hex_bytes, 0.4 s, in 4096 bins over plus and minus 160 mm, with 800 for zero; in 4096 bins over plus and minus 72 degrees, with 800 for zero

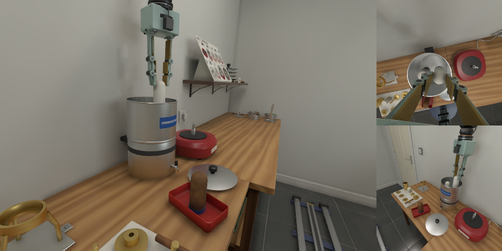R -113 6 717, 0 100 0, 75 0 66, 45. Camera 372, 1 25 97, 100 -6 0

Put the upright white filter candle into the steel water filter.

801803ADD8007FB7E9CF8
